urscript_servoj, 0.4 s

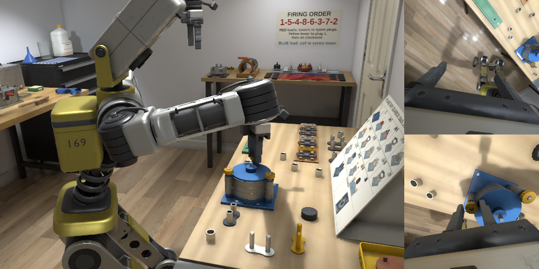R joints 106 20 -104 95 -75 81 70, 434 -43 923, 0 0 -100, 3 -100 0, 36. L joints -10 133 42 84 134 -115 24, 339 340 1229, 0 0 -100, 0 -100 0, 110. Torso joints 344. Base. Camera 54 -972 1366, 21 91 -35, 97 -24 -3
servoj([1.8566, 0.3559, -1.8160, 1.6607, -1.3133, 1.4088, 1.2251]) # right
rq_move(171) # right
servoj([-0.1694, 2.3145, 0.7304, 1.4681, 2.3355, -2.0084, 0.4273]) # left
rq_move(0) # left
set_torso([0.344])
set_base([0.000, 0.000, 0.0000])

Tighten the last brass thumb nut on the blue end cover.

servoj([1.8099, 0.3703, -1.7531, 1.6690, -1.3632, 1.4545, 0.3005]) # right
servoj([-0.1699, 2.3170, 0.7313, 1.4641, 2.3366, -2.0105, 0.4261]) # left
set_torso([0.343])
